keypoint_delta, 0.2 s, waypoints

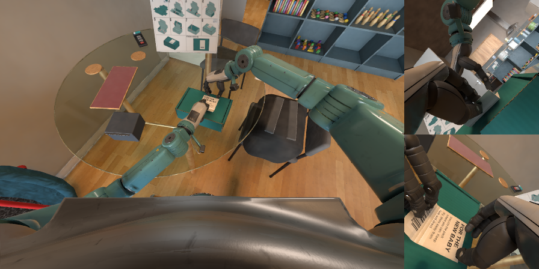R 52 460 457, 0 100 0, -85 0 53, 30, tips 15 24 124, 21 69 125, 4 69 125. L 13 464 373, 27 66 70, -33 75 -57, 0, tips 15 -41 123, 21 -52 124, 5 -51 125. Base. Head 0 62. Camera 563, 0 88 47, 100 0 0

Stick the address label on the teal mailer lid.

R492514497504500498496500502t500499500i500500500m500500500 L500501500499503498501496503t502487495i499507497m500506497 B500500500
